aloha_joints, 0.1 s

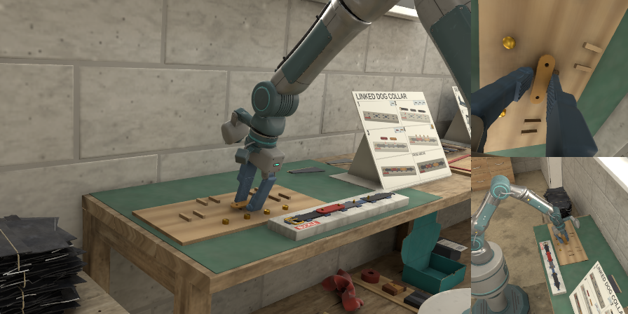R joints 3 31 105 2 27 86, 636 -33 850, 29 0 -96, 96 -2 29, 28. Torso joints 78. Camera -98 691 1185, 71 -67 -23, -67 -74 8
[0.060, 0.545, 1.827, 0.033, 0.478, 1.500, 0.31, 0.078]

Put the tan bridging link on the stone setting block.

[0.060, 0.547, 1.826, 0.033, 0.477, 1.500, 0.22, 0.078]
